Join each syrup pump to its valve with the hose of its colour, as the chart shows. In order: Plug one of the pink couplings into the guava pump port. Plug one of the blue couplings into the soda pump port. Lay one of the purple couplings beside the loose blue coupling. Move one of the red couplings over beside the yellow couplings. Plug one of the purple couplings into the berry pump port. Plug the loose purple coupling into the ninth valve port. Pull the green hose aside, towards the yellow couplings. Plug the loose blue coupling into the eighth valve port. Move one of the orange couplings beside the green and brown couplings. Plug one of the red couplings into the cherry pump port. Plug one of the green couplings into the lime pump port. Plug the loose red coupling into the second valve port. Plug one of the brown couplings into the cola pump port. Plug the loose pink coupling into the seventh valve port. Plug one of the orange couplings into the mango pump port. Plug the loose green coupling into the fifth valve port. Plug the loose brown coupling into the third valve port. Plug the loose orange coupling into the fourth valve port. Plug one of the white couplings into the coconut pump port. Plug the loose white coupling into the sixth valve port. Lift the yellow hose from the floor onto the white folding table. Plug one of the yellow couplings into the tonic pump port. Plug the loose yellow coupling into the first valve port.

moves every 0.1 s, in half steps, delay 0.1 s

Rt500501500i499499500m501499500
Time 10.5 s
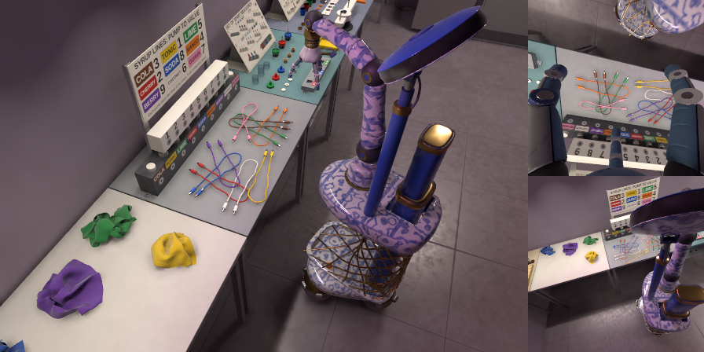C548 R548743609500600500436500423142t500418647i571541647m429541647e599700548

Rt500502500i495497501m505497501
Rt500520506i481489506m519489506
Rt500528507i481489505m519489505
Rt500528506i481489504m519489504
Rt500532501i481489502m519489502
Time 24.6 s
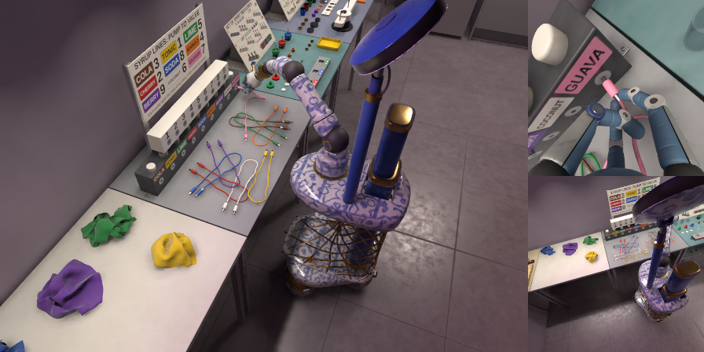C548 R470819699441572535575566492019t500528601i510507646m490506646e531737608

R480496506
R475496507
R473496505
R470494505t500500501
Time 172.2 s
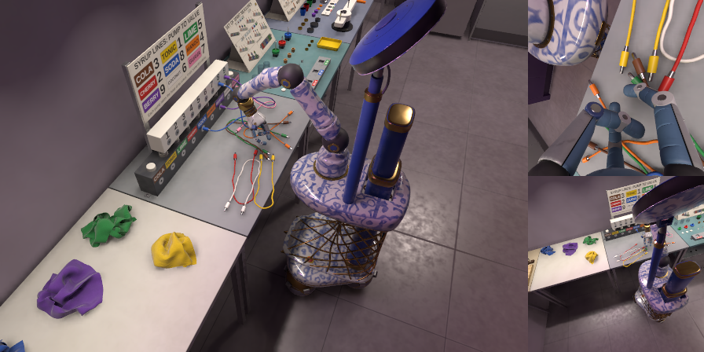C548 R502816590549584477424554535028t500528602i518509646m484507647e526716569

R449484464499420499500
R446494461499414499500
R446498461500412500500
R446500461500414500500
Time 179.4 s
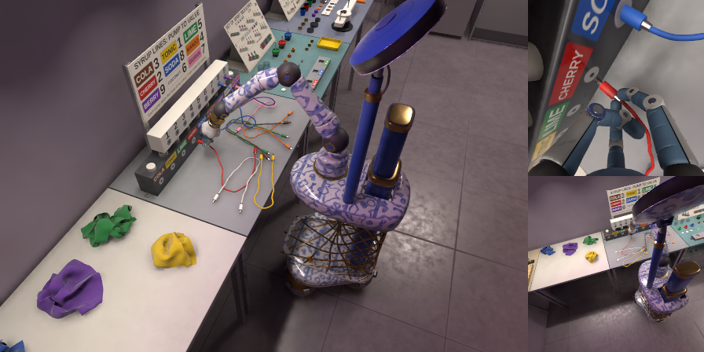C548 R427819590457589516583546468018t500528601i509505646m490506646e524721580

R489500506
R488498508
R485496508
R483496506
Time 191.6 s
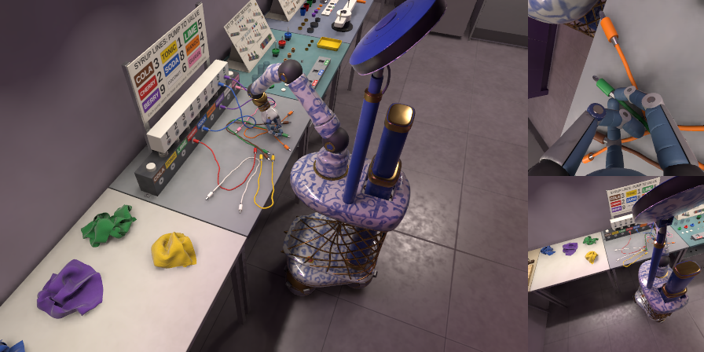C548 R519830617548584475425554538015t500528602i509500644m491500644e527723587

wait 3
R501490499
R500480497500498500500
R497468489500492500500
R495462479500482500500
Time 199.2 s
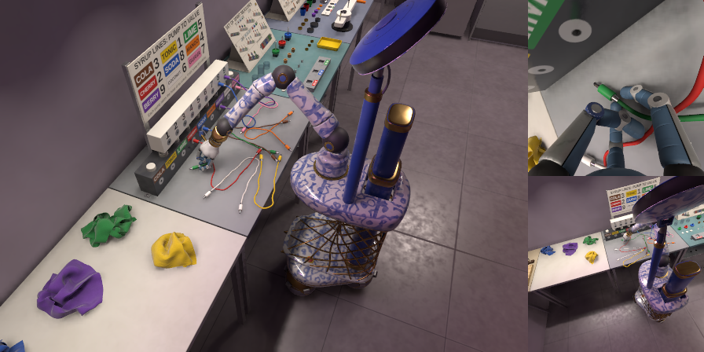C548 R423831564446584492583554513024t500528602i514507646m486508646e520729586

Ri501504501m496503502
Ri502504502m495503502
Ri503505502m494504502
Ri492497500m506497501
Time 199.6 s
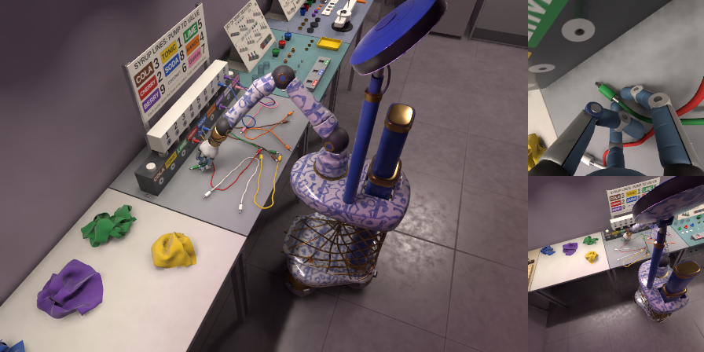C548 R423830563446584490583554514025t500528602i514509646m485508646e520730588

Ri487494496m514493495
hold
Ri492497496m509498496
Ri492500497m509501496
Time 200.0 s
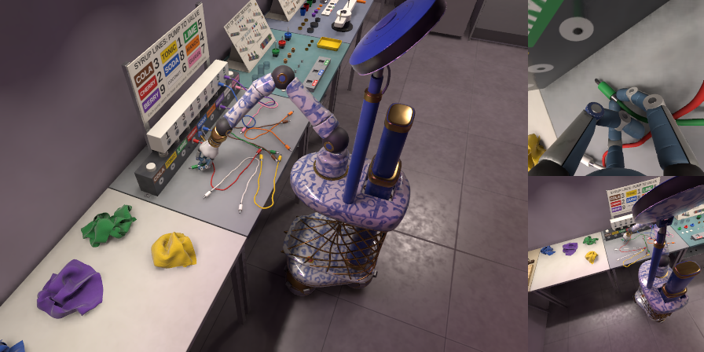C548 R423831563447584490583554514017t500528602i509504646m489503646e520730588

hold
Rt500500499
Rt500500498
hold
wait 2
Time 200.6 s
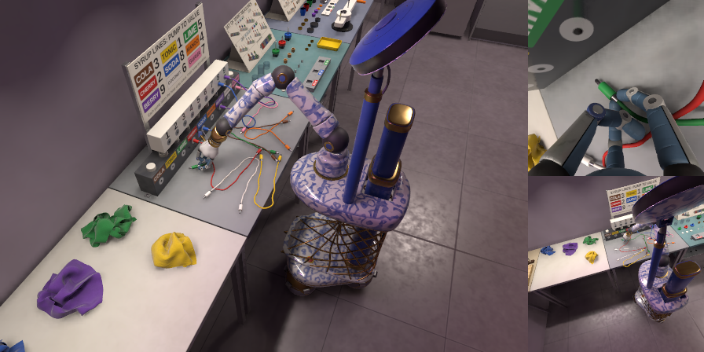C548 R423831563446584490583554514017t500528600i509505646m489504646e520730588

R501492501
R501482501
R503470500500506500500
R506462497499514501500
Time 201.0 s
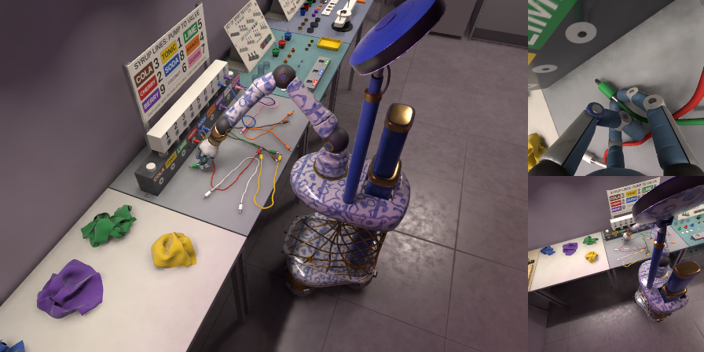C548 R423829564446584491583554514018t500528600i509505646m489505646e520730588

R511458497500526503500
R515458498502538504500
R517468497502548504500
R514478499502552504500
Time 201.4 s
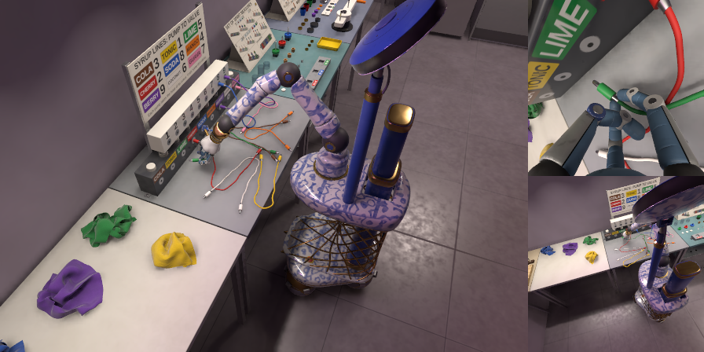C548 R426820564444583502582556496018t500528600i509506646m489505646e524721578

R504490504502550504500
R496498507502542504500
R485506510503528503500
R478508512503516500500
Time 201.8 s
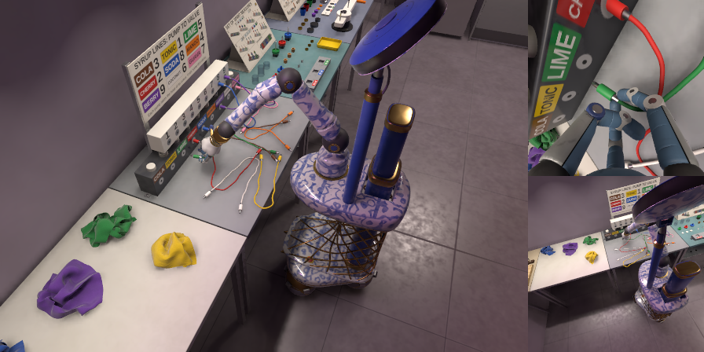C548 R426819565445581520575559470018t500528600i509506646m490505646e524717562

R476508511
R481506509501502501500
R486500506
R492500503
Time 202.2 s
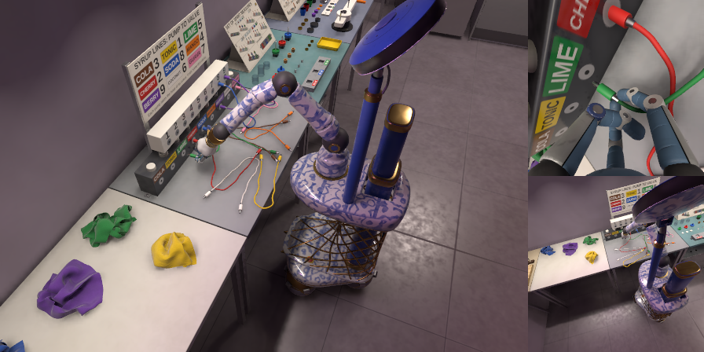C548 R422820567446580524574559467018t500528600i509506646m490505646e520720561

hold
hold
R500498500
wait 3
R492498503498506496500
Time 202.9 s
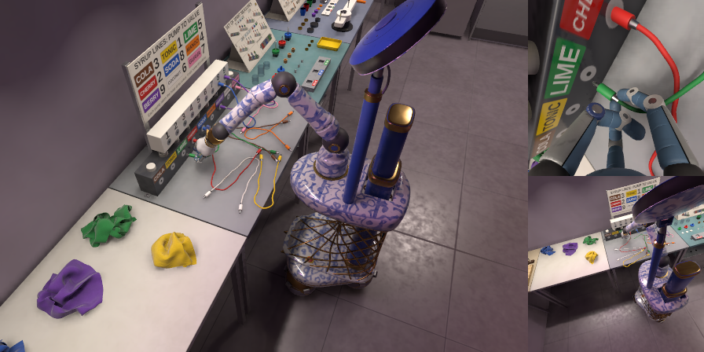C548 R421820567446580524573560467018t500528600i509506646m490505646e519720561

R487496505497512492500
R487498505495514490500
R490498505496510493500
R489498503497506497500
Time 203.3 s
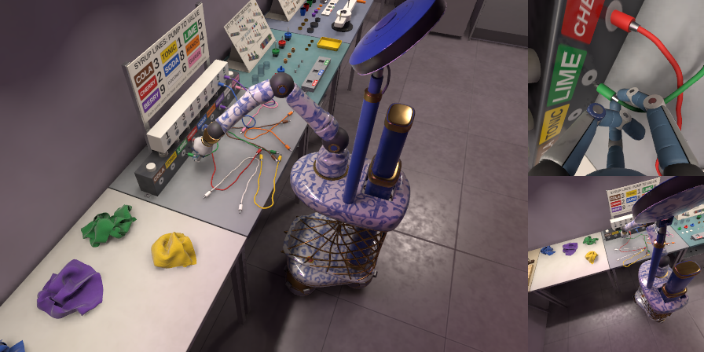C548 R419820568451583526574555461018t500528600i509506646m490505646e517723564

R487500505
R487500505
R489498506
R488496508
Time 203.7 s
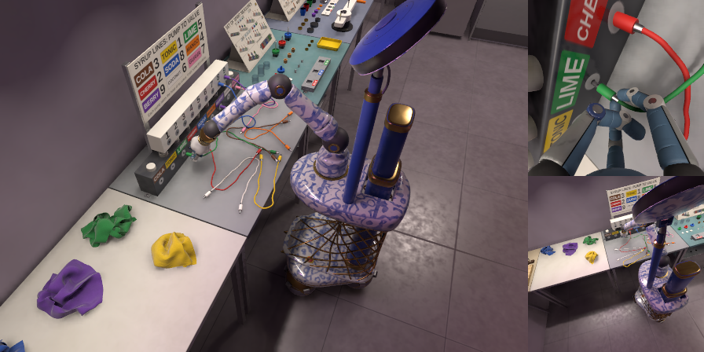C548 R417820569453584526573554459018t500528600i509506646m490505646e515725565

R483496509
R481496509
R479496511
R479494511
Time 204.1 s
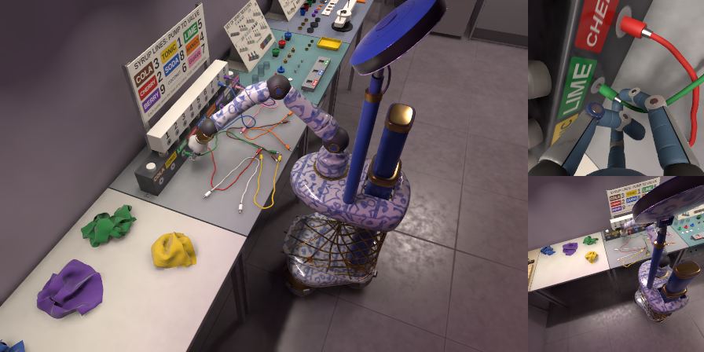C548 R414819570453584526574554459020t500528600i510508647m491508646e514727566

R476494514
R476496514t500500499m506492496
R476496514m506490496
R479494513
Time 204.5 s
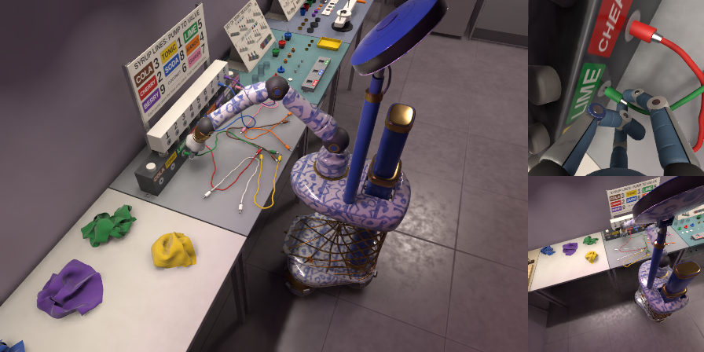C548 R412818571454585525574553459028t500528600i511515648m492517646e512729567

R481494512t500500501
R482494511t500500502
R483494509
R485494510
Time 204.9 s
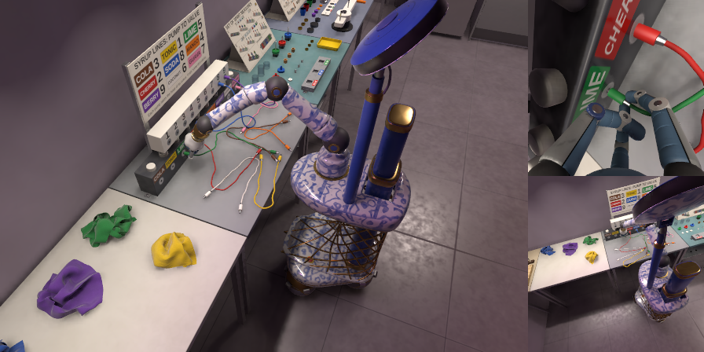C548 R411818572454585525574553458033t500528600i511519648m492521646e512729568

R486494509
R497500503
R510508498
R515510495
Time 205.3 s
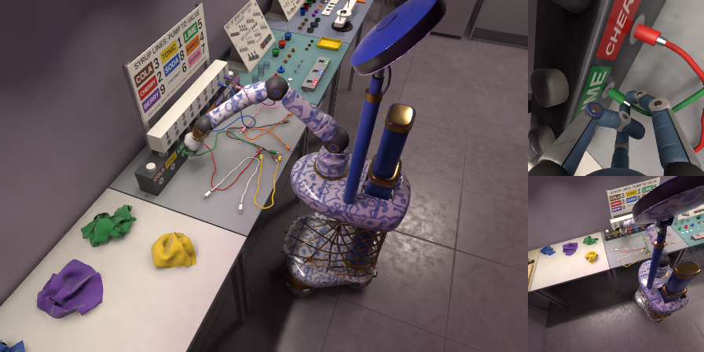C548 R411817572454585525574553458032t500528601i511518649m491520647e512729568

R515508495t500500501i490492494m508490495
Ri490497495m509495495
R504500498i491501496m510498496
hold
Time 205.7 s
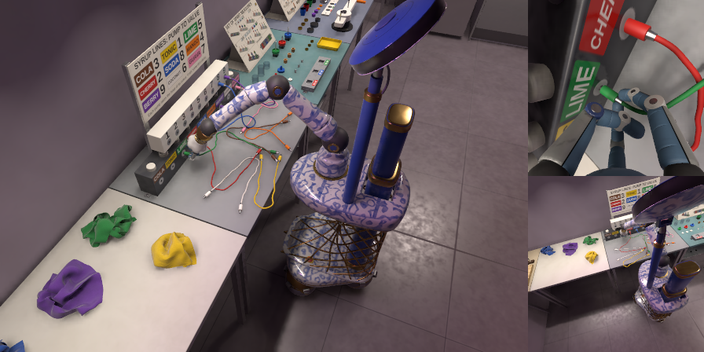C548 R413819571453584526573554459020t500528602i510507647m490509646e513727566

hold
R496496502i490501496
R489494503
R490496502
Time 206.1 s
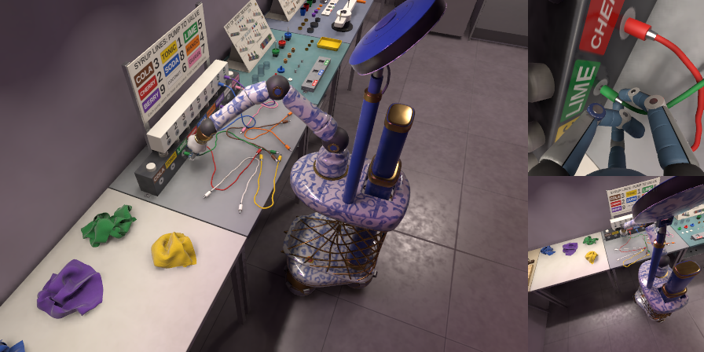C548 R413819571453584526573554459021t500528602i510509647m491510646e513727566

hold
hold
R489496503
R482496505
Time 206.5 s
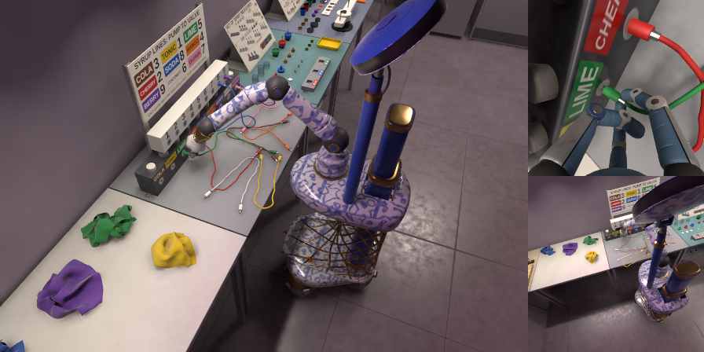C548 R412819571453584526574554459024t500528602i511512648m492514646e512728566

R480496506
R481496509i489493495m507491496
R483498509i489490494
Rm506488496
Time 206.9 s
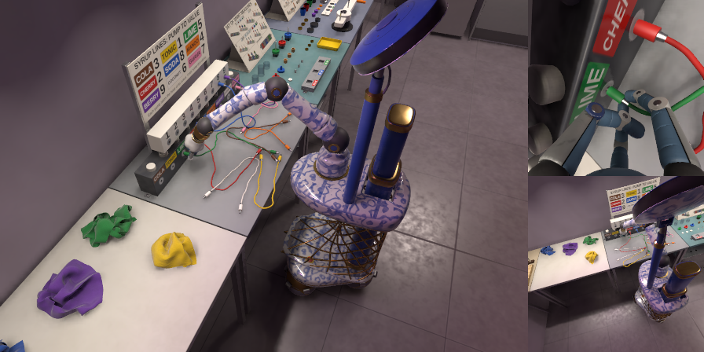C548 R410818571454585526574553459031t500528602i512518648m493519646e511730567

R489500506i488492494m508490495
Ri488493495
hold
hold
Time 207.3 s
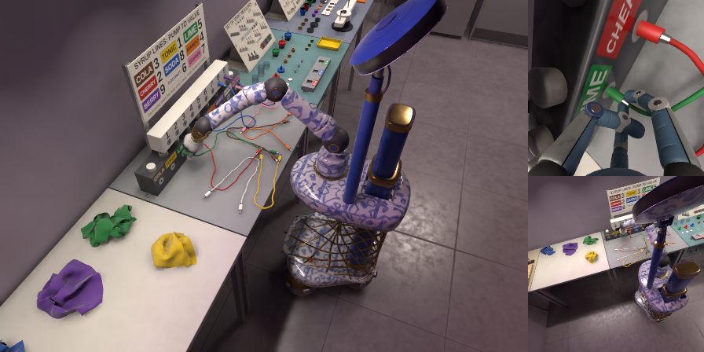C548 R410818572453585526574553459030t500528602i511517648m492518646e511730567

R503500500
R514504494
R519504491
R518502489
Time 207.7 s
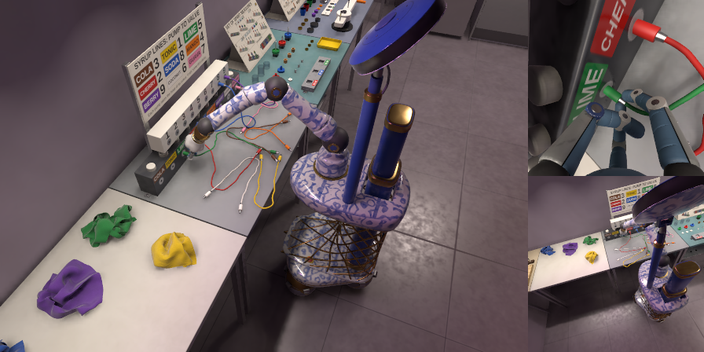C548 R411819571453584526573554459023t500528602i510511648m491512646e512729567

R514500491i489501495m510498495
Ri490502496m510501495
R506498497i490501496m510502496
Rt500500499
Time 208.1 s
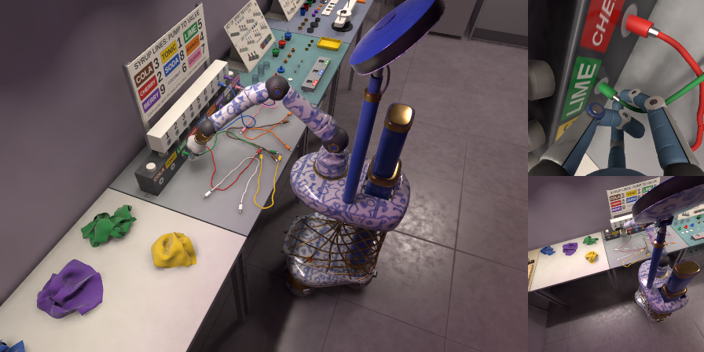C548 R413819570452584526573554459020t500528602i509510647m491509645e513727565

Rt500500498i502501500m494503500
Ri503502500m492503499
Ri504503500m490501499
Rt500500501i503501499m495501500
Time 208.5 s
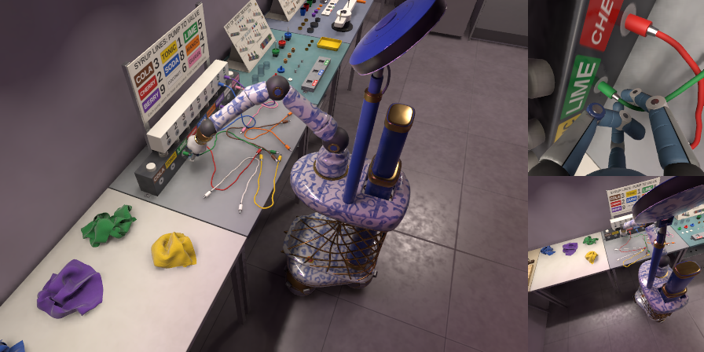C548 R413819570453584526573554459025t500528600i511512648m487511644e513727565

Rt500500502i502498500m499499502
Ri501497499m501498502
Ri501497500
hold
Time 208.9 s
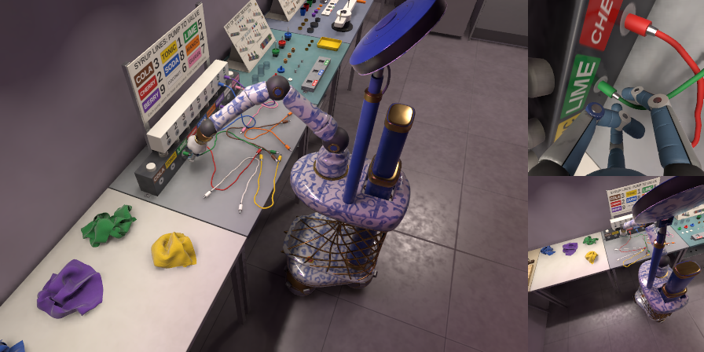C548 R413819570453584526573554459027t500528602i514509647m484510646e513727565

Ri501499500m501499500
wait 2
R504494498
R508486497
R520474494
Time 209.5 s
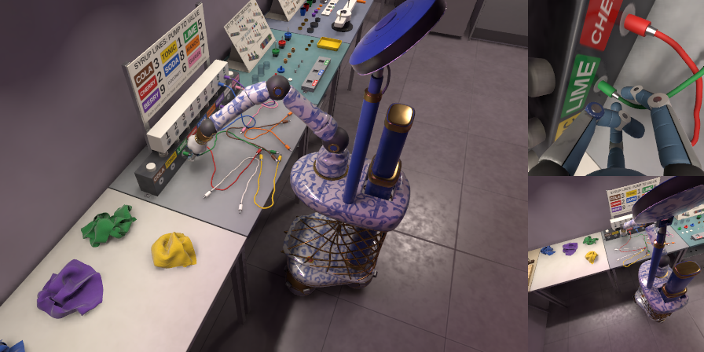C548 R414818569453584526573554459026t500528602i515509647m485509646e514726565

R531464490500504500500
R551462490500514500500
R568464492501526499500
R586474498501542499500
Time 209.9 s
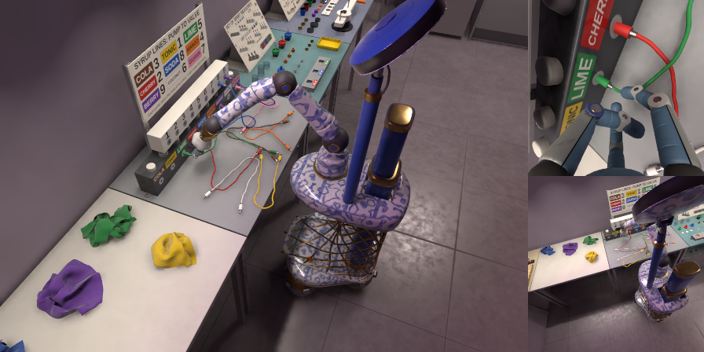C548 R422812568454584529570554454026t500528602i515509647m485509646e520720563

R598484504500558497500
R608496510500572497500
R615506517501582499500
R617512521501588499500
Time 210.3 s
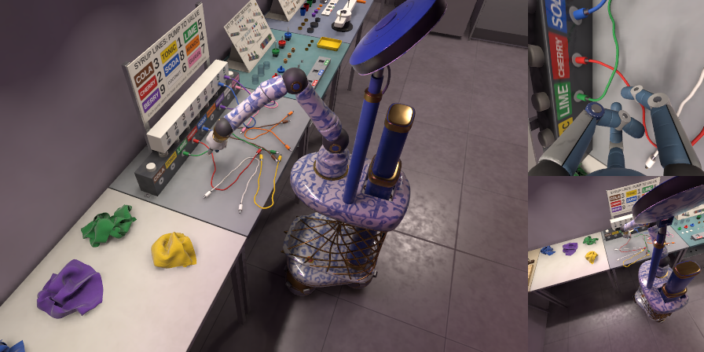C548 R447809570474584547539554425026t500528602i515509647m485509646e530712554

R618514523503590497500
R615516523501588496500
R611516521500586497500
R597522519500574497500
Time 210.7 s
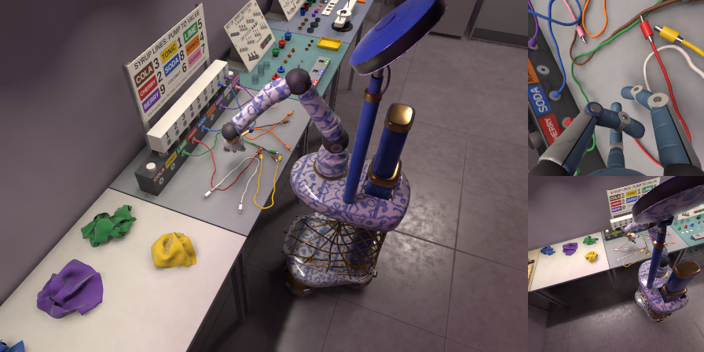C548 R471813574506584553489554416026t500528602i515509647m485509646e532711552

R581528518501562496500
R560534515501546496500
R542536514500532497500
R523534510499516499500
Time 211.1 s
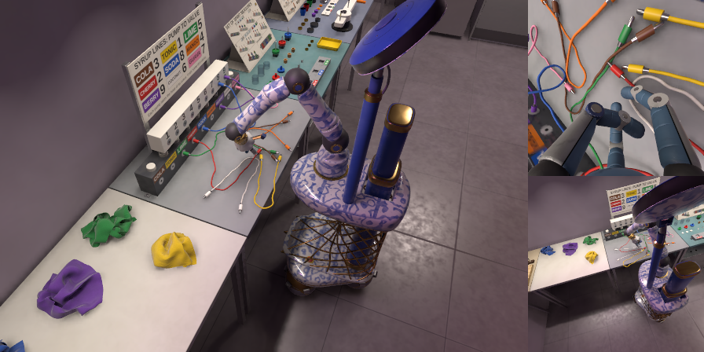C548 R485818577524584549463555425026t500528602i515509647m485509646e530711553

R510530507500506500500
R504522504
R501514501
R501506501
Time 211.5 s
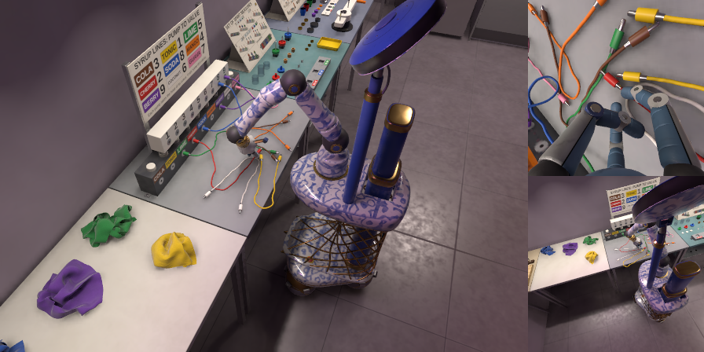C548 R487824578526584548460555427026t500528602i515509647m485509646e527714554

hold
hold
hold
R500502506
R502506510
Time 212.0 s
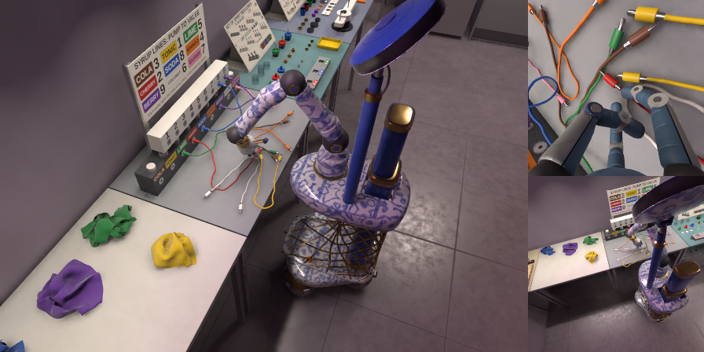C548 R487825578526584548460555427026t500528602i515509647m485509646e527714554

R502514515500502500500
R503518517
R503518514500502500500
R503516508
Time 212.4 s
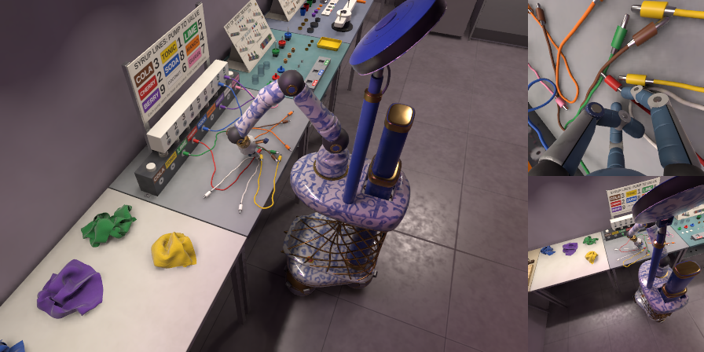C548 R487828582527584548459555427026t500528602i515509647m485509646e526715555

R503514503
R506510500
R507506498i501501500
R510504498i501500500
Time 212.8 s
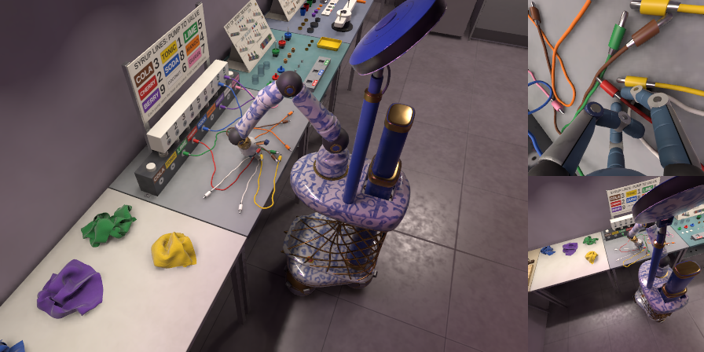C548 R488830582527584547459555427026t500528602i514508647m485509646e524716555

R508504500
R506502500m500500501
R504502501i501501501
Ri501502501m500501502
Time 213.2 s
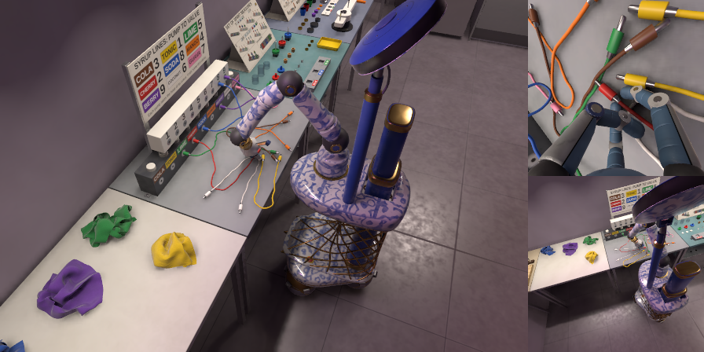C548 R490831582527584547459555427025t500528602i514508646m485508646e525715555

R501502501i502503501m499502502
Ri503504502m499503502
Rm498505501
hold
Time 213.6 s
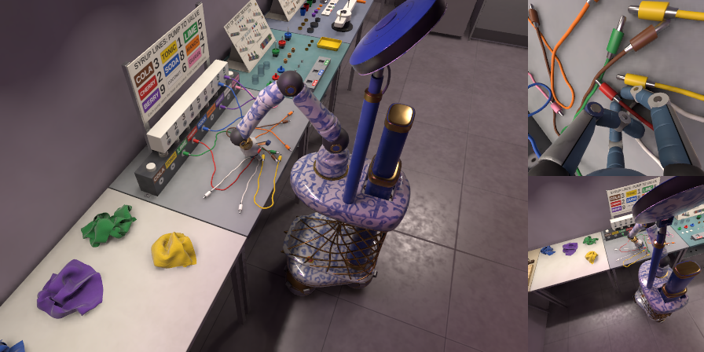C548 R490831582527584548459555427025t500528602i515508646m486507647e525715555

hold
Ri501500500m499501500
R499504504
R497504506m498502500
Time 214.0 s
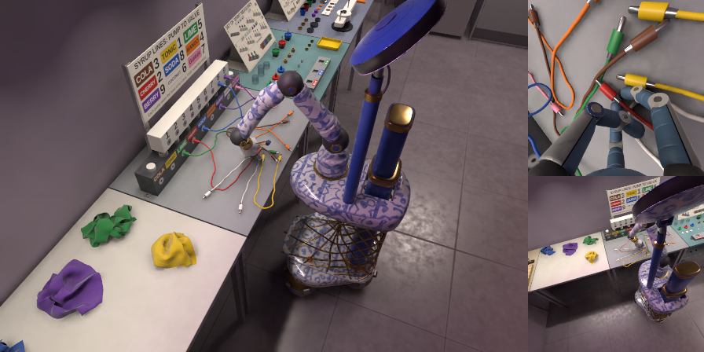C548 R490831582527584547459555427025t500528602i514508646m486508646e525715555

R497502506i502502501m497503501
Ri502504502m495504502
Ri502505502m495505503
hold
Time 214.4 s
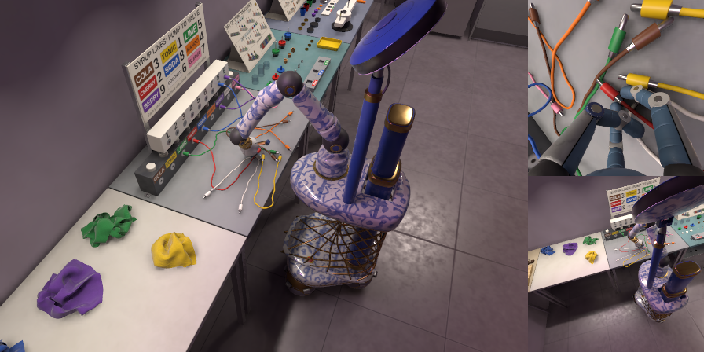C548 R489831583527584547459555427025t500528602i515508646m485508646e524716556

hold
Ri491495499m509495500
Ri486493494m513492495
Ri488494494m511493495
Ri490496495m509496495
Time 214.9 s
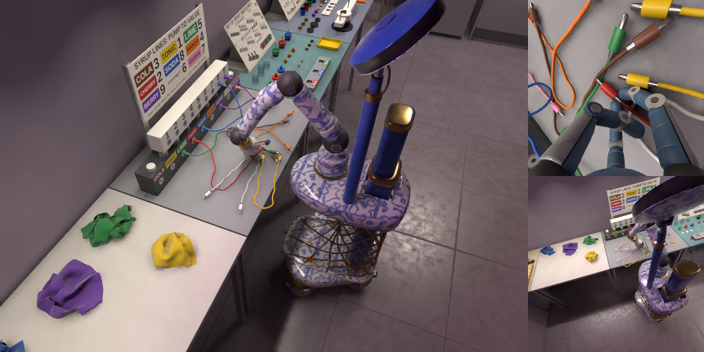C548 R489831583527584547459555427018t500528602i510504646m490504646e524716556

Ri491499496m509499496
hold
hold
hold
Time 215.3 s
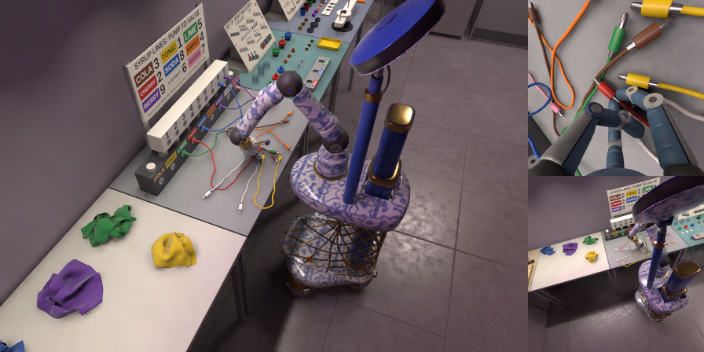C548 R489831583527584547459555427017t500528602i510503645m490503645e524716556

Rt500500498
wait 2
R500490500
R499478501
R493462499500494500500
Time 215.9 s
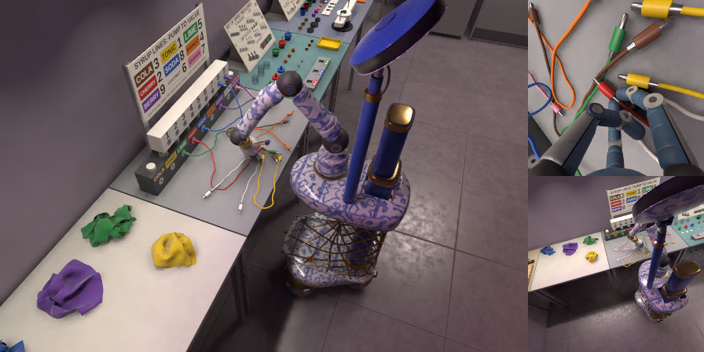C548 R489830583527584547459555427017t500528600i510503645m490503645e525715556

R484450493501486499500
R467438486504472498500
R450432481506458497500
R431432474508442497500
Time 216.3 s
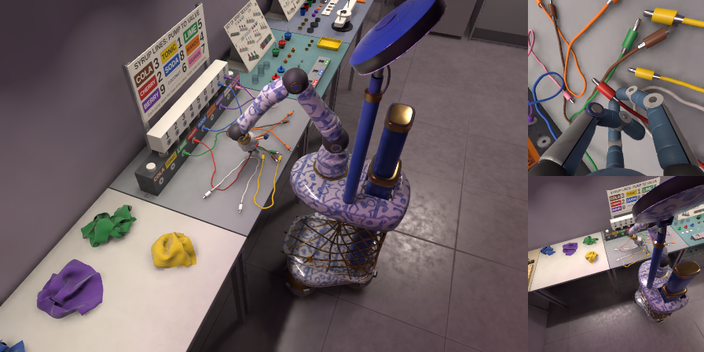C548 R485820582522583551467555424017t500528600i510503645m490503645e530712554

R415436468513428498500
R405440461516418501500
R402442458516412504500
R401442460514410505500
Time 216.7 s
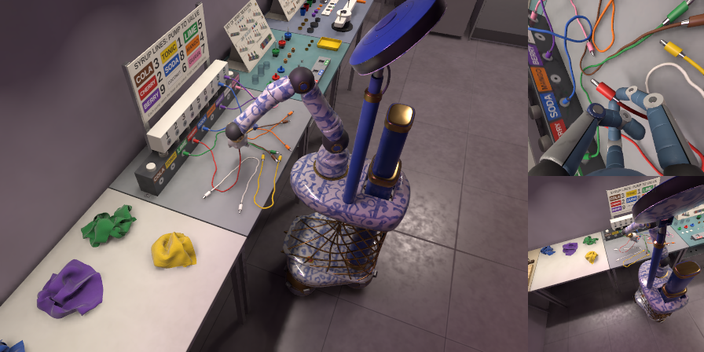C548 R468806576495579562507562422017t500528600i510503645m490503645e535709551

R400442461510410507500
R400444464503412503500
R403448470494416497500
R407456479488430489500
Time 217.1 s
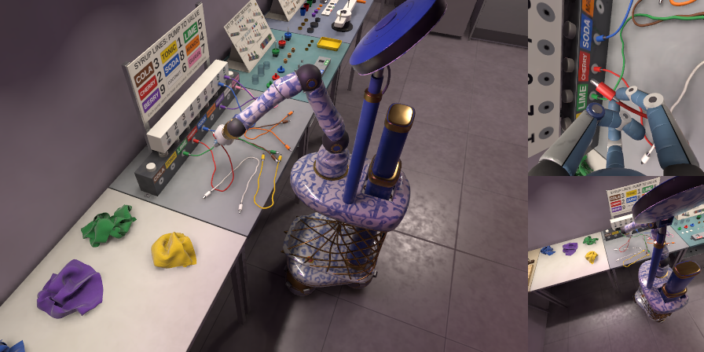C548 R443793566453575547554567448017t500528600i510503645m490503645e542706553

R412464489485442484500
R421474497485458478500
R432484505486472476500
R451494509488486481500
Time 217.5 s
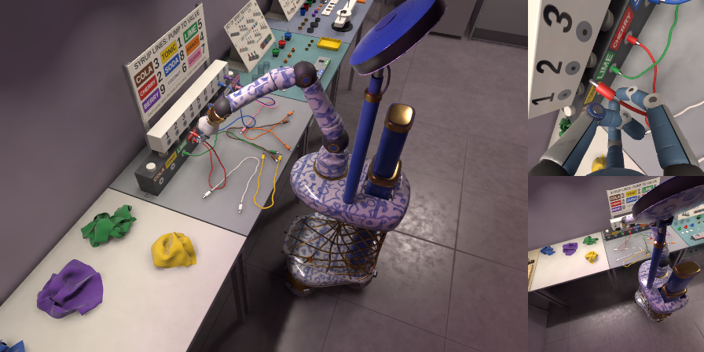C548 R427786563450583524576555466017t500528600i510503645m490503645e535709560

R468500511491494486500
R482502508494498492500
R489502506
hold
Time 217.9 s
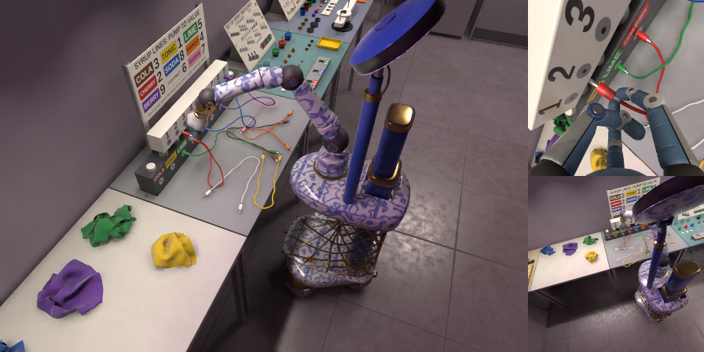C548 R420786565459590515584544468017t500528600i510503645m490503645e525716566

R500498500500500500500
hold
R500500500
hold
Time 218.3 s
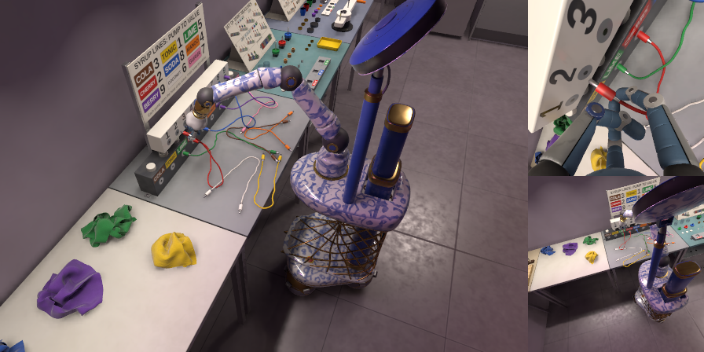C548 R419786565459590515584543468017t500528600i510503645m490503645e525717566

R496504502499500499500
R490508502498502496500
R487508502
R490508502500500497500
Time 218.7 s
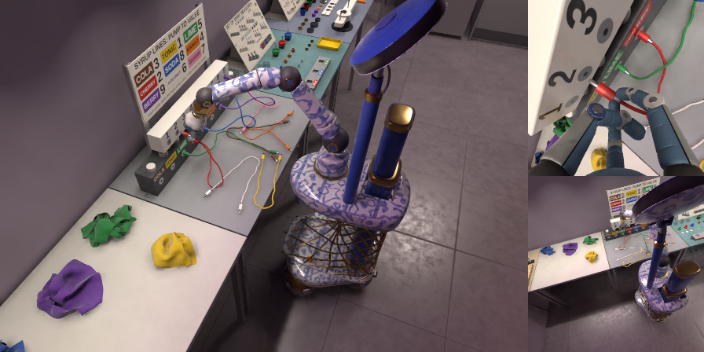C548 R418787565461591514585542467017t500528600i510503645m490503645e523718566

hold
hold
hold
hold
R500500500
